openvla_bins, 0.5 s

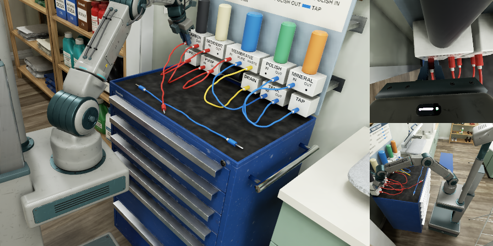R 9 -368 1511, 28 61 75, 68 43 -60, 14. Base. Camera 588, 8 -85 -51

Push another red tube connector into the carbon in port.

125 127 125 129 128 129 82 128 128 128
